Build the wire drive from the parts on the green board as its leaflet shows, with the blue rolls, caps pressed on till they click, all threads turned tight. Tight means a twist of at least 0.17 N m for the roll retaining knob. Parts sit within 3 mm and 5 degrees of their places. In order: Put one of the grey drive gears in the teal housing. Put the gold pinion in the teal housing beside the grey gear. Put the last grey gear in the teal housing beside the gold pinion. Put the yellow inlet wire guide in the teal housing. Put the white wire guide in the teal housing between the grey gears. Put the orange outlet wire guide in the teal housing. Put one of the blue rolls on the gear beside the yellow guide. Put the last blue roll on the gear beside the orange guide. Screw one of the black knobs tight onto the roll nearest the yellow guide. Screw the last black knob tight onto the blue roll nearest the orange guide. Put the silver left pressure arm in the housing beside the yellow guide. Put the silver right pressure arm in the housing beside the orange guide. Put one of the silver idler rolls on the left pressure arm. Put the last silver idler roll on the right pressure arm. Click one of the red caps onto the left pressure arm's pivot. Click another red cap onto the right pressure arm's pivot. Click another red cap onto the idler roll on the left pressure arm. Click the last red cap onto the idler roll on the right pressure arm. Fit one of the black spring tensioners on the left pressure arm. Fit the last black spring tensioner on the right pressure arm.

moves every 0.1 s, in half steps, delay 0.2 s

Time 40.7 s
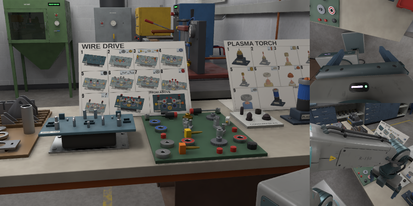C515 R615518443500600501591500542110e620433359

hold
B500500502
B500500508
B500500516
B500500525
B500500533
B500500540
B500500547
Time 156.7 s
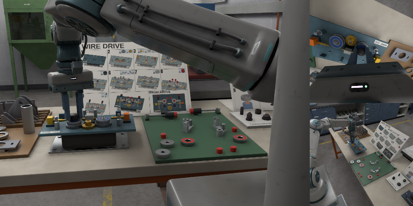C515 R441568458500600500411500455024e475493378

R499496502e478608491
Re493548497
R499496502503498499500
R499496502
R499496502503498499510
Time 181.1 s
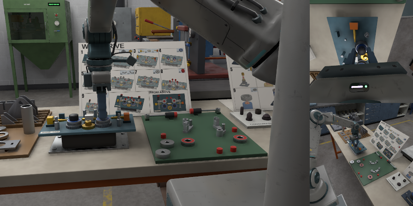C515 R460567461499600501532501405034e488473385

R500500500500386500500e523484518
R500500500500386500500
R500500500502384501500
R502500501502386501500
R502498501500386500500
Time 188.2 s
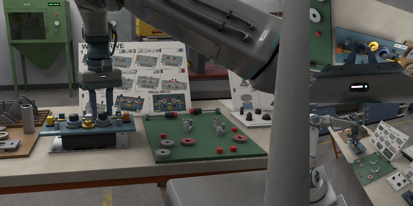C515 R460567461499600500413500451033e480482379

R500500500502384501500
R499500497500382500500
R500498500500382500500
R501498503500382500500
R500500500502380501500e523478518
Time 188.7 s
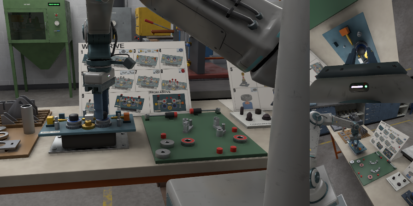C515 R460567461499600501480500402033e485476383

R501500498502380501500
R501500498500382500500
R500498500500382500500
R500500500500382500500
R500500500500382500500e524486520
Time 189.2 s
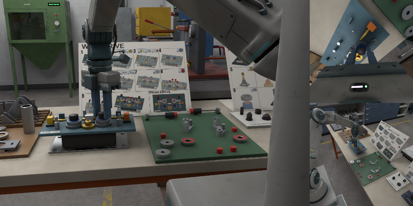C515 R460567461499600501584501445033e493470388

R500500500500382500500
R500498500500382500500
R502498501500382500500
R502500501502382501500
R500500500502382501500e524492520
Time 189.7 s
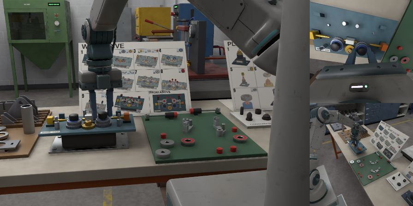C515 R460567461499600500587501548033e500466394

R501500498500382500500
R500500500500382500500
R502500501502382501500
R500500500502380501500
R500500500501380498500e522498521
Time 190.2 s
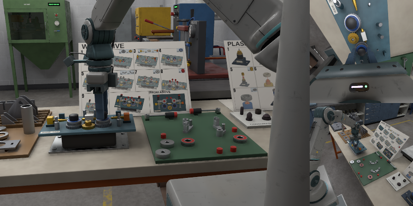C515 R460567461499600500509500600033e507463401

R500500500501382498500
R501500498500382500500
R502500501500382500500
R502500501500382500500
R500500500500382500500e524504522
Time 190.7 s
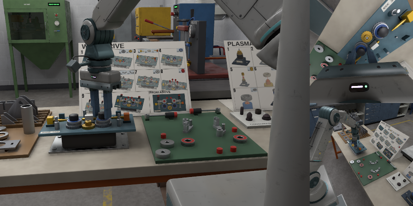C515 R460567461499600501411499545033e514463407

R500500500500388500500
R500498500500416500500
R500500500499448502482
R500500500499476502500
R500500500500492500500
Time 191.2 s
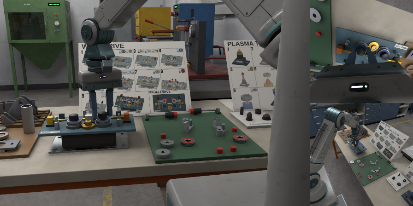C515 R460567461500600501411500455033e520464413

hold
hold
hold
R500500500500532500500
R500500500500566500500
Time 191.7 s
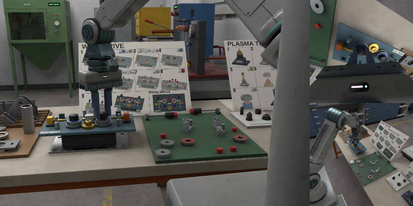C515 R460567461499600501419500441024e521464414

R501500498500594500500
R499500497500610500500e472494472
R499500497500618500500
R498500499500618500500
R498500499499618502500
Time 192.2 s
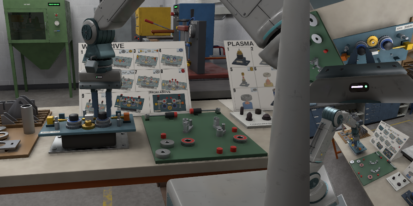C515 R461567461499600501401499510024e517463410

R498500499499618502500e470500471
R498500499500620500500
R498500499500620500500
R498500499500618500500
R498500499500618500500
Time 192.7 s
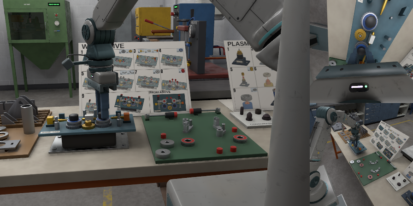C515 R461567461499600501463499593024e510463403

R497500501500620500500
R497500501500620500500e470510473
R497500501499618502500
R497500501499618502500
R497500501500620500500
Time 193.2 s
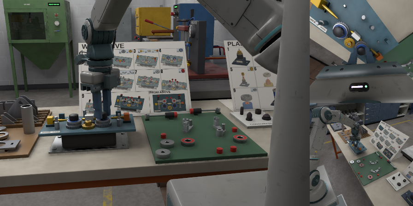C515 R461567461500600501565500576024e503464397

R497500501500620500500e469516475
R497500501500618500500
R497500501500618500500
R497500501500620500500e471520476
R499500502500620500500
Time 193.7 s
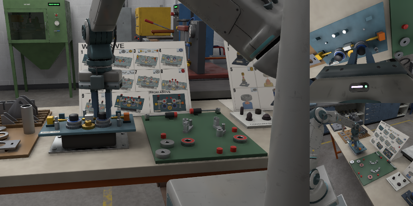C515 R461567461500600500598500479024e495468391

R499500502500618500500
R499500502500618500500e472524478
R499500502500620500500
R499500502500620500500
R499500502500618500500e473528481
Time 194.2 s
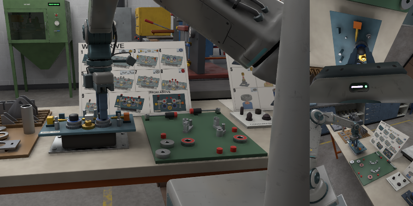C515 R460567461499600500526501404024e488473385

R500500500500618500500
R500498500500620500500
R500498500499614502500
R500498500499584502500e485524490
R498498499500552500500
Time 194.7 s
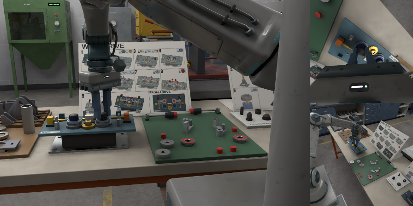C515 R460567461500600501434500424024e482480380

R498498499500524500500
hold
hold
R498498499500500500510
hold
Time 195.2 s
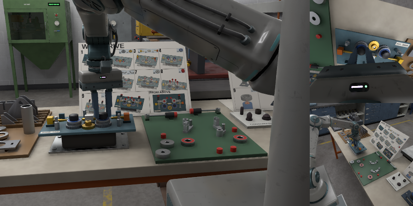C515 R461567461499600501408500460024e479484378

hold
hold
R502502501500494500500
R502502501500468500500
R502500501500438500500
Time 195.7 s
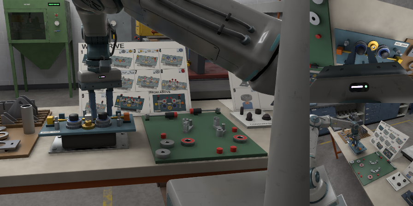C515 R460567461499600501408500460034e479483378

R502498501500410500500
R502498501500390500500
R500500500500382500500e520476516
R500500500500382500500
R501500498500382500500
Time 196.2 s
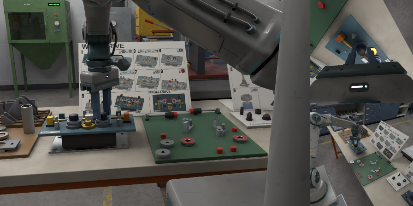C515 R460567461499600501458500409034e483479381

R502500501500382500500
R500498500500382500500e523478518
R500498500502380501500
R501500498500380500500
R502500501500382500500
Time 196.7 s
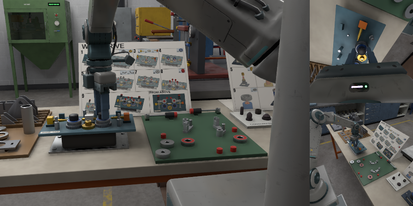C515 R460567461499600501561501420034e489472386

R499500502500382500500e524484520
R500500500500382500500
R501500498500382500500
R502500501500382500500
R500498500500380500500
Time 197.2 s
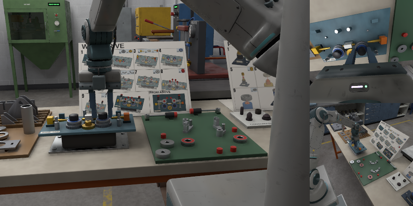C515 R460567461499600500599501517034e496467392

R500500500502380501500e524490520
R500500500502382501500
R501500498500382500500
R500498500500382500500
R502498501500382500500
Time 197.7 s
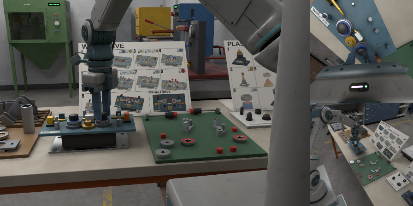C515 R460567461499600501541500591034e504464398

R500500500500382500500
R500500500500382500500e522498521
R500500500502382501500
R501500498502382501500
R502500501500382500500
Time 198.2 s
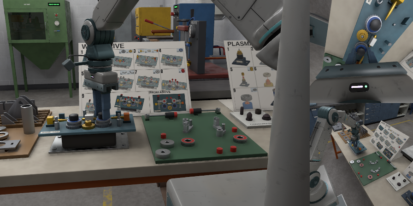C515 R460567461499600500439499579034e511463405

R502500501500382500500
R500500500500380500500e524504522
R501500498500386500500
R500500500500416500500
R500500500500448500481
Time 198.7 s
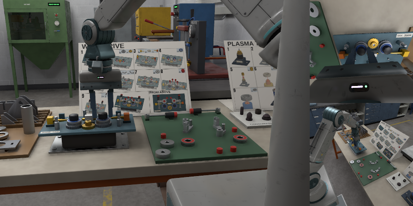C515 R460567461499600500404499472034e518463411

R500500500500476500500
hold
hold
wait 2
R500500500500532500500
R500500500499564502500
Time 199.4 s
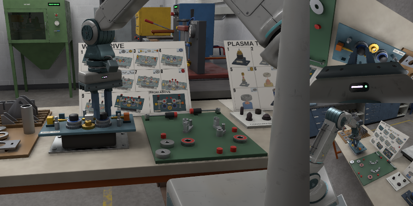C515 R460567461500600500419500442024e520464414

R498500499499592502500
R498500499500608500500
R498500499500616500500e470496471
R498500499500616500500
R498500499500616500500
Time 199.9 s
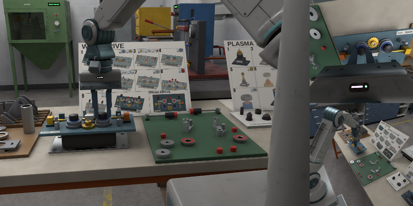C515 R461567461499600500400499499024e517463411

R498500499500618500500
R498500499500618500500
R498500499500618500500e470502471
R498500499500616500500
R498500499500616500500
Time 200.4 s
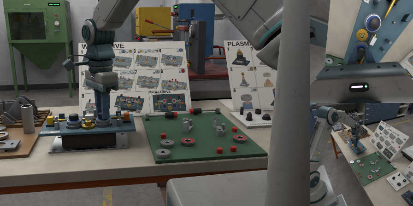C515 R461567461499600500451499587024e510463404

R497500501500618500500
R497500501500618500500e470510473
R497498501499618502500
R497498501499616502500
R497498501500616500500
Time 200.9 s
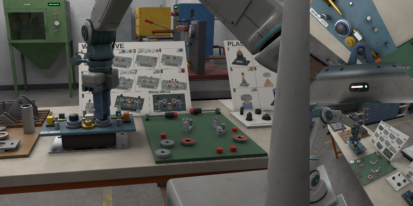C515 R461567461500600501553500585024e503464397

R497498501500618500500e471516476
R497498501500618500500
R497498501500618500500
R497498501500618500500e471518476
R499498502500616500500
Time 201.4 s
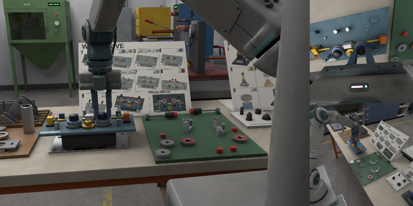C515 R461568461500600500600500494024e496468391

R499498502500616500500
R499498502500618500500e473524477
R499498502500618500500
R499498502500616500500
R499498502500616500500
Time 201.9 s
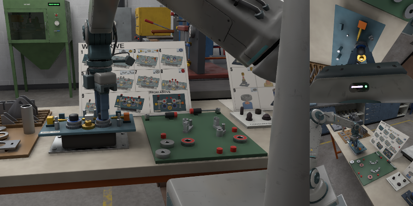C515 R460568461499600500552500414024e488473385

R499498502500618500500e476528480
R500498500500618500500
R500498500500614500500
R500498500500586500500
R500498500500554500500
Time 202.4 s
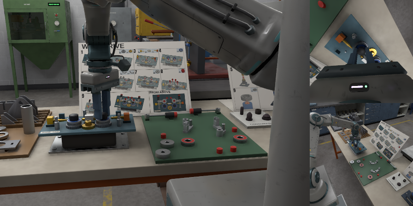C515 R460568461499600501442500419024e482480380

R501498498500528500500
hold
hold
R501498498497502501510
R501498498497500501509
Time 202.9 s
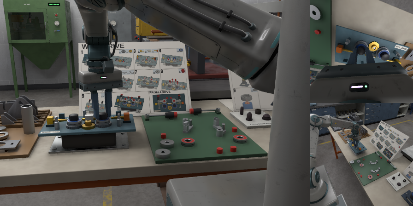C515 R460568461499600501412500452024e480482379

R501498498500500500500
Re495506496
hold
hold
hold
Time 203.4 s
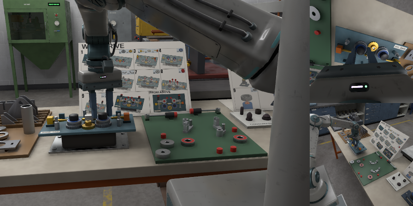C515 R460567461499600501412499452033e480482379

R502500501
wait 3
R500492500
R500484500
R502474501
R504466501500498500500
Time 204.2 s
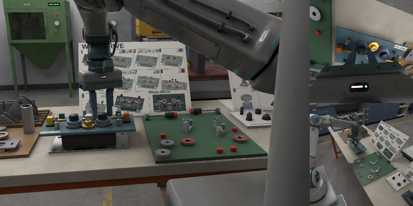C515 R460567461499600501412499452033e480482379

R514462508500488500500
R527464514500478500500
R544472525500464500500
R556482532498452499500
R570492540500440500500
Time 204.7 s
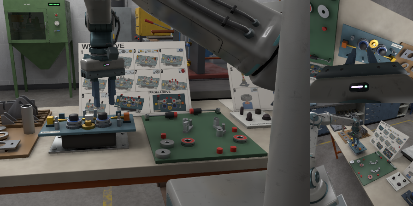C515 R463558462499600501416500445033e483478379

R581502546500432500500e532482545
R588510551501426498500
R588518551501424498500
R588522551500424500500
R590526550500424500500
